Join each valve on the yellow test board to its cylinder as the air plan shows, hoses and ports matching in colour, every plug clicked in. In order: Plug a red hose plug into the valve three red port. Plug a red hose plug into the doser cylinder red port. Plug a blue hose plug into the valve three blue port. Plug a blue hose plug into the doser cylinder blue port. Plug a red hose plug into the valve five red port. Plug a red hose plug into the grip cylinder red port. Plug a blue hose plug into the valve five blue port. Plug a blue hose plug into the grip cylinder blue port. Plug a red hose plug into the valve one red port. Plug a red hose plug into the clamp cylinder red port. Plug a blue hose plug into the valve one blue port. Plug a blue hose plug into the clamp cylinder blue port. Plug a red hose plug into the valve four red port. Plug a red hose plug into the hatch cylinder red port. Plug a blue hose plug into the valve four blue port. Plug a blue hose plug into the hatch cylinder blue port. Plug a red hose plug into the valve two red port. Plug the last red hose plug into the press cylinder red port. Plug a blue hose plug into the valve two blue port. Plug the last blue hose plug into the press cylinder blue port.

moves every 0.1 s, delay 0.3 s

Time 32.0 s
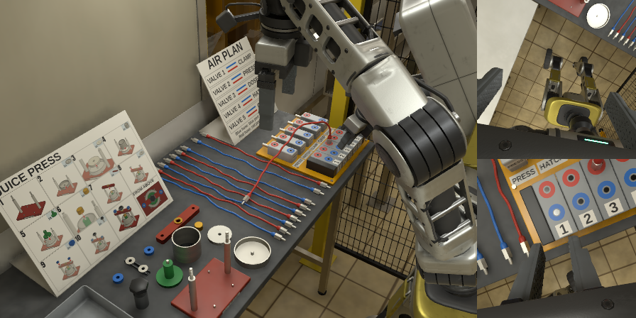C537 R580709543474594521574505567026e663652549 L517602418500600500535500594110e554581366

R451493471489530496500e436485499
R449494474490531498500e444488494
R447495477490532500500
R446500483488532501500
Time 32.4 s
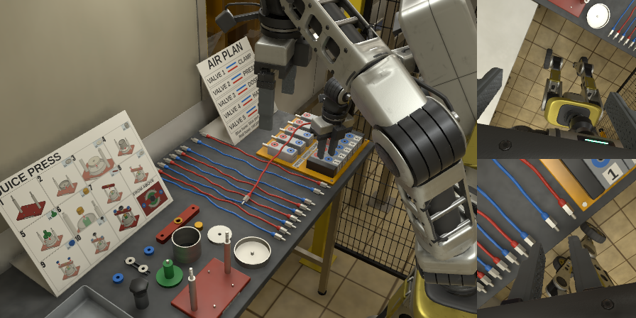C537 R562706526497600503592502538026e627642559 L517602418500600500535500594110e554581366

R445506489485531502500
R447515500481528505500
R450523511478524508500
R455528519477521511500
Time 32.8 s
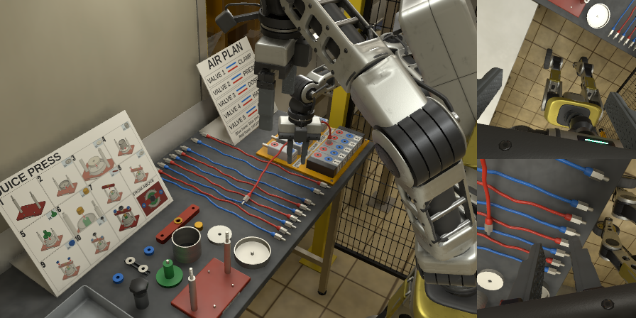C537 R539704516497599488600502491026e604639555 L517602418500600500535500594110e554581366

R461531522478518512500
R473533519484512509500
R486532512492507505500
R495521506498503503500
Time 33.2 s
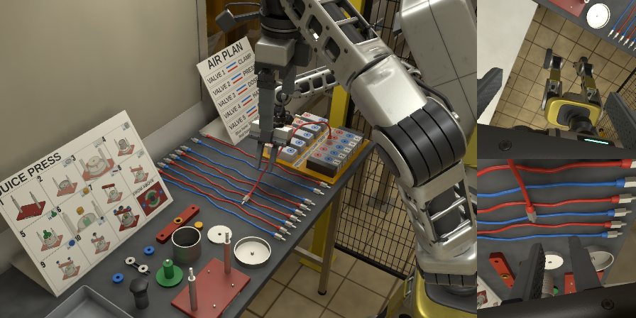C537 R517713518479590461589501454026e598649554 L517602418500600500535500594110e554581366

R499508503500501502500
hold
hold
R501506491498500502500
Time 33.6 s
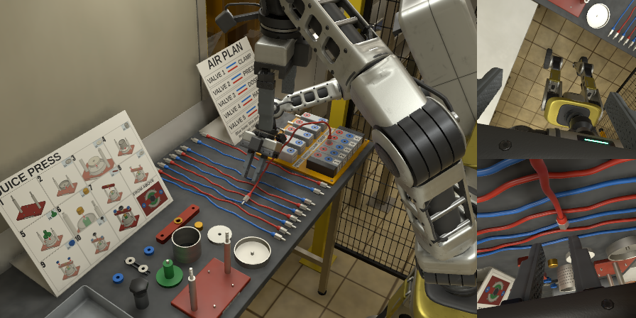C537 R510725523467580451583499444026e597659552 L517602418500600500535500594110e554581366

R501512482496500503500e501506499
R500517486
R499519493499500501500
R499518497
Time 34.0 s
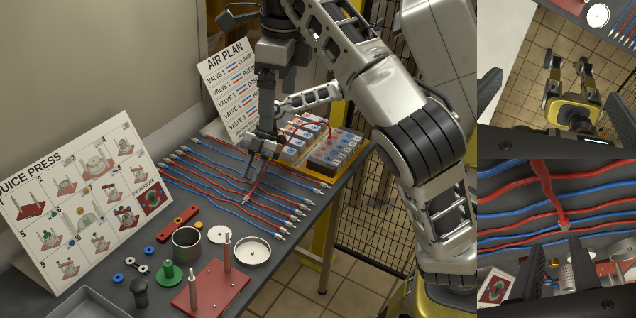C537 R510726522465579450582500443026e597660552 L517602418500600500535500594110e554581366

R499514499
R500509499
R500506500
hold
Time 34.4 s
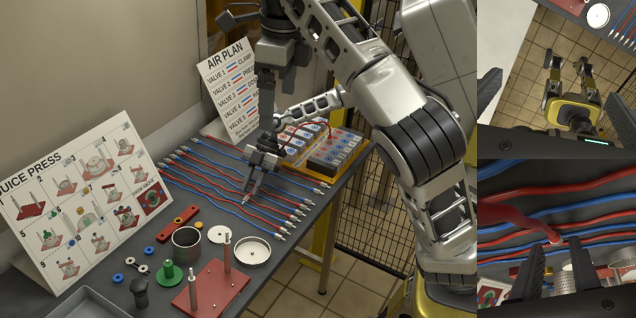C537 R509734518464577448582500443026e596664551 L517602418500600500535500594110e554581366

hold
R500500500500500500473
hold
hold
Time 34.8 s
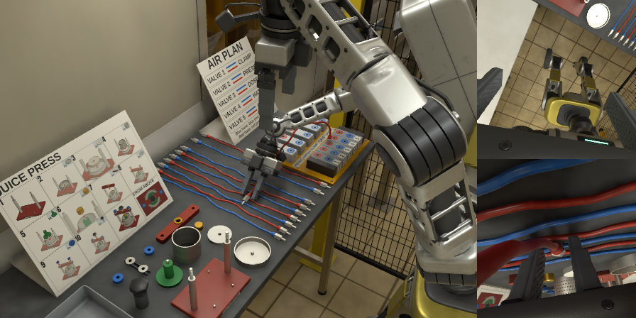C537 R509736517464577448582500443026e595665550 L517602418500600500535500594110e554581366

hold
hold
hold
R500487501
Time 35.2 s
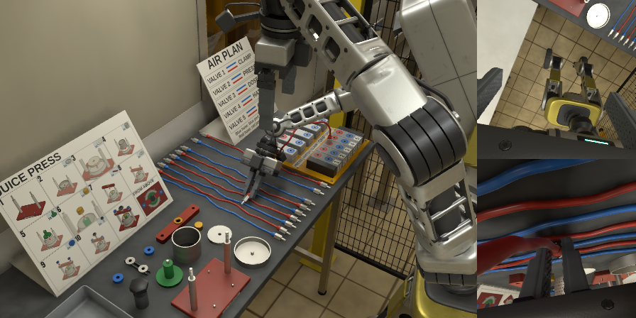C537 R509736517464577448582500443012e595665550 L517602418500600500535500594110e554581366

R501473504502500498500
R503469518510500493500
R506472533517500487500
R508475543522500483500
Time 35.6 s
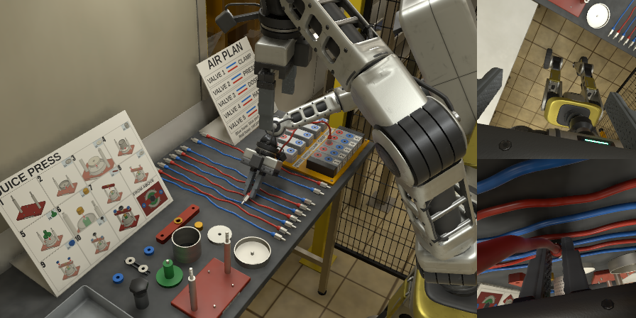C537 R509735517464577448582500443012e596664550 L517602418500600500535500594110e554581366

R508477547525500482500
R508478548526500482500e477471488
R508479548526501481500e475475484
R509480548525501482500e473480482
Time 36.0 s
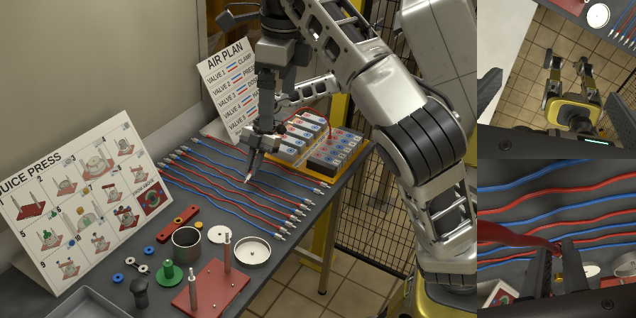C537 R512722530478592467582499443012e593652551 L517602418500600500535500594110e554581366

R512482548524500483500e479487484
R517486548520500485500e487493489
R523491546516500488500
R528497543511500492500
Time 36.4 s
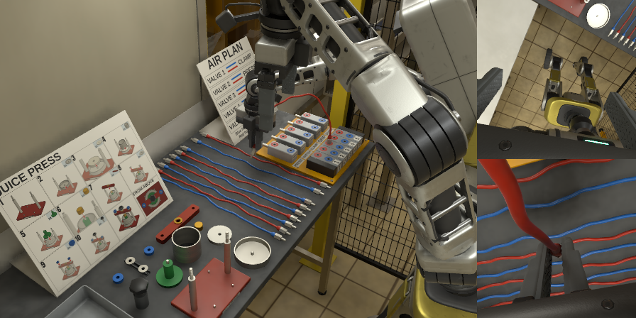C537 R515713551504600503582499442012e583641545 L517602418500600500535500594110e554581366

R531501541508500494500
R532503540506500495500
R532503539506500496500
R532503539506500496500
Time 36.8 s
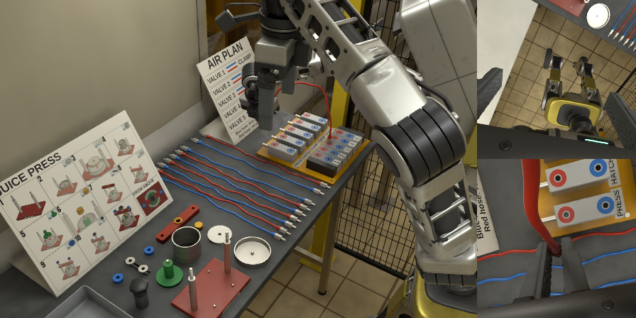C537 R525708571521594527581498442012e582639544 L517602418500600500535500594110e554581366

R532503538506500496500e518508512
R532503539506500495500e518507509
R532504539506500496500
R531503539506500496500
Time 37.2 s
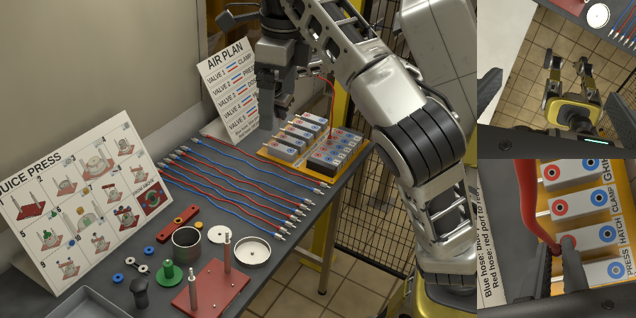C537 R539710588528589536581498441012e590640549 L517602418500600500535500594110e554581366

R531503538505500496500e514509506
R528504535504500497500e512510505
R523506530503500498500e508509503
R514510520
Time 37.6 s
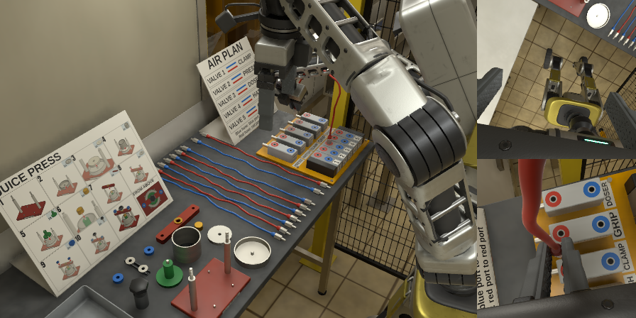C537 R553711605533584543581498441012e597642553 L517602418500600500535500594110e554581366

R508514511
R503510504
hold
R500500500
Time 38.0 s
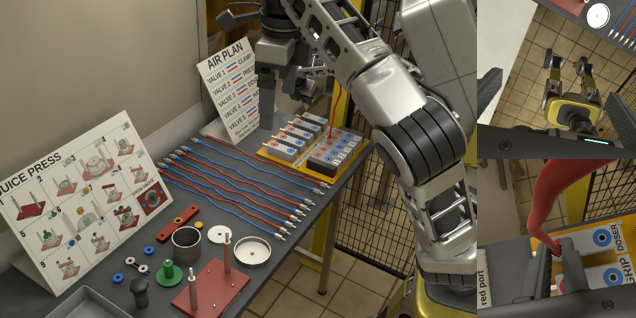C537 R563714618536581546581498441012e600647554 L517602418500600500535500594110e554581366

hold
hold
R500504500
R500507500
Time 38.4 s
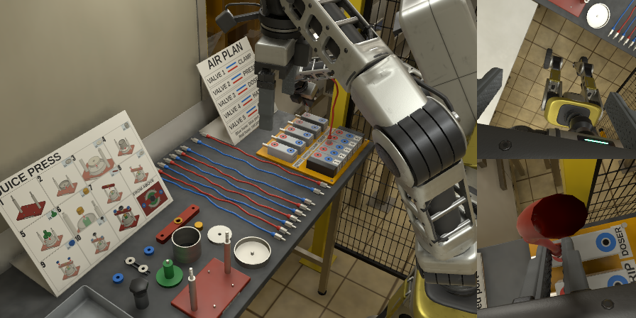C537 R564717619536581547581498441012e600648554 L517602418500600500535500594110e554581366

R500509500
R500509500
R500506500
hold
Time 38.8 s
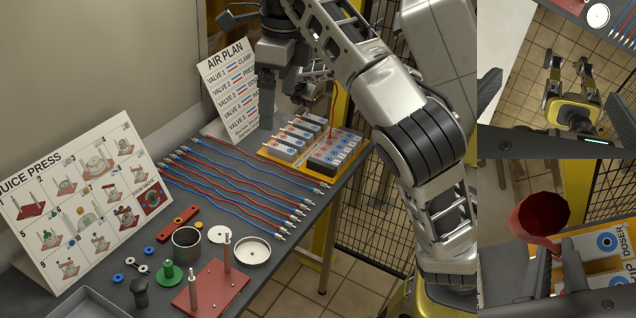C537 R564719619536581547581498441012e599649554 L517602418500600500535500594110e554581366

hold
hold
R500507500
R500512501
R500515501
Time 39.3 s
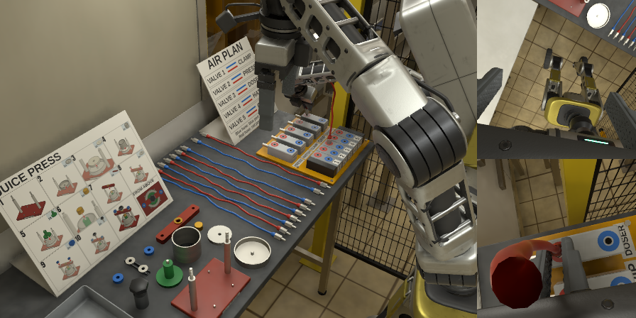C537 R564720619536581547581498441012e599650554 L517602418500600500535500594110e554581366

R501517501500499500500
R501517501
hold
hold
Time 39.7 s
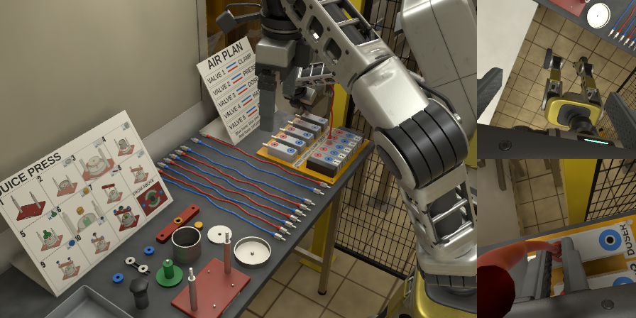C537 R564722619537580548581499441013e597652553 L518602417500600501535500594110e554581366

hold
hold
R500505500
R500502500498500500510
R500501500498500500509
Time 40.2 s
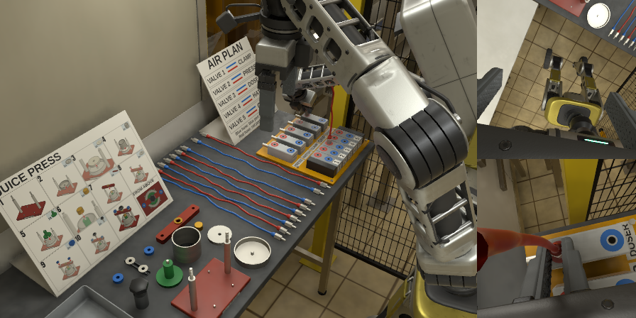C537 R564723619537580548581499441012e597653553 L518602417500600501535500594110e554581366

hold
hold
R499498498
R491490488
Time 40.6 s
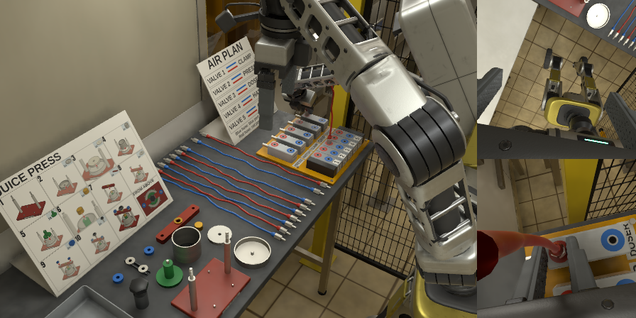C537 R564724620537580547581498441021e597653553 L517602418500600500535500594110e554581366

R482480476499499501500
R474479467496497503500
R470484462493495504500
R468489458490494505500
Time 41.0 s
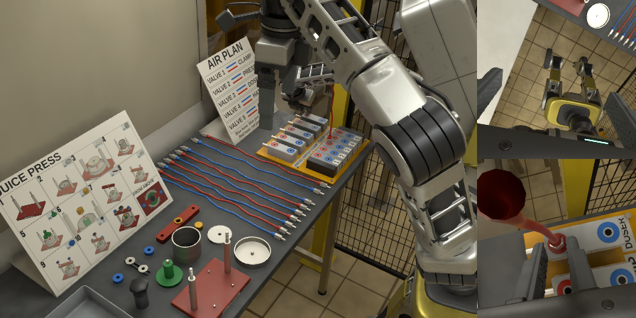C537 R561721616536581547581498441021e598651553 L517602418500600500535500594110e554581366

R466491456488492506500
R465492456487491507500
R465493455486492507500
R464493455486492507500
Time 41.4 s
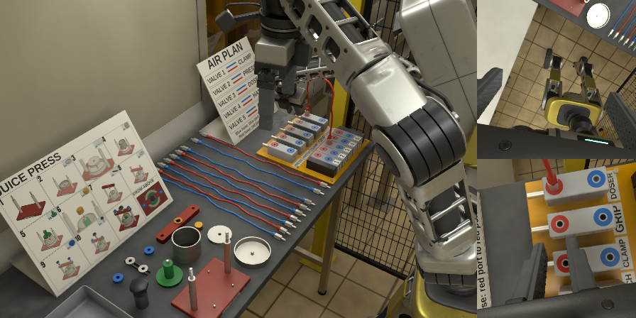C537 R548714599527588540586497449021e598645554 L517602418500600500535500594110e554581366

R465493455486491507500e487494494
R471495453484487505500e490497495
R479498451480484503500e492502496
R492503452477479498500e495508497
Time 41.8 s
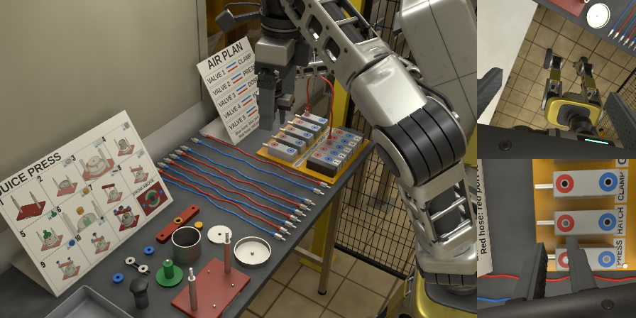C537 R532711579513596523592497461021e595643552 L517602418500600500535500594110e554581366

R505506456476476495500e495511498
R513509460475474493500e494513497
R517510462475474492500e491513495
R518510463475474492500e488515493
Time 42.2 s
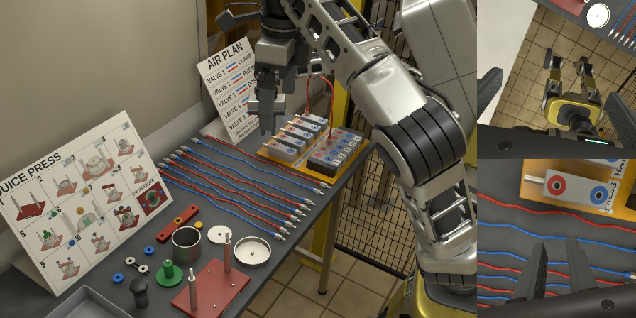C537 R526710558509599495599490490021e591643550 L517602418500600500535500594110e554581366

R518510463476473492500
R518510463476473492500
R518509463476473492500
R519511464476474491500
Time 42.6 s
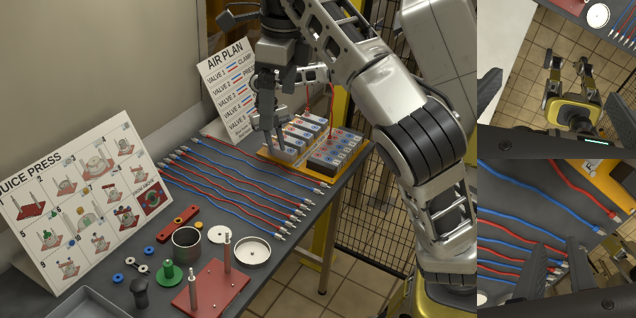C537 R533715541528590467593484534021e588649548 L517602418500600500535500594110e554581366

R517513465477475492500
R512519475484482494500
R507523486491490497500
R504516495496496499500
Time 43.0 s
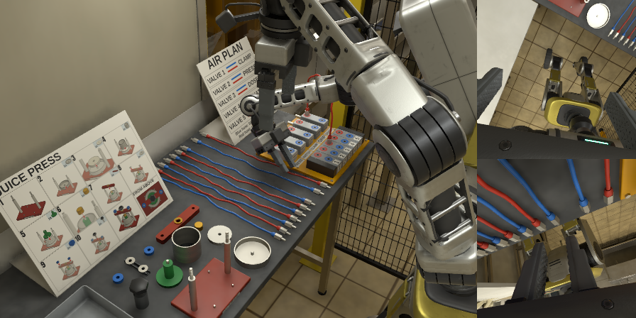C537 R541719525555570454569493572021e580658542 L517602418500600500535500594110e554581366

R501506499
hold
hold
R507507496500499500500
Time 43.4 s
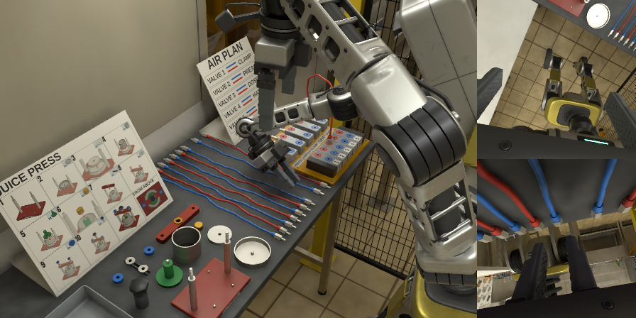C537 R544726520564561453559501581021e575666535 L517602418500600500535500594110e554581366

R513514491
R516517490
R515516491
R510515493500499500500
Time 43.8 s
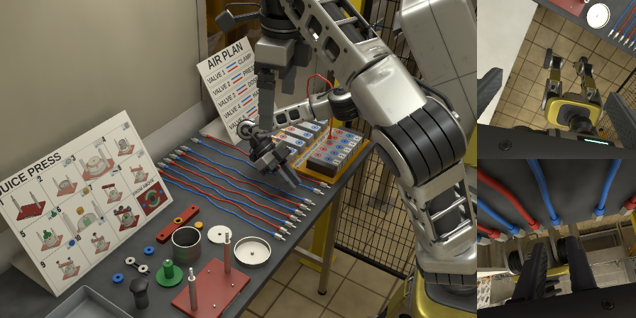C537 R546729518564561454558500582021e576666536 L517602418500600500535500594110e554581366

R505513496
R502509498
R502506499
hold
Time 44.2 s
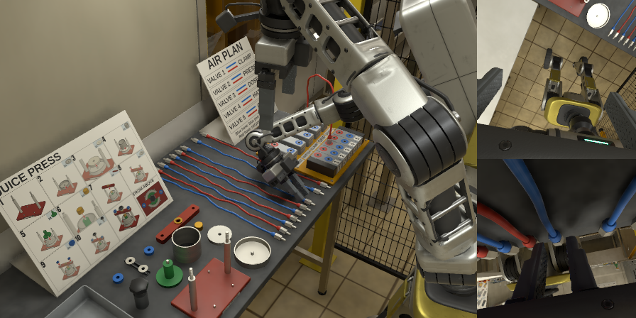C537 R551735515565561455557500582021e580669539 L517602418500600500535500594110e554581366

hold
R500500499500500500478
hold
R500500500
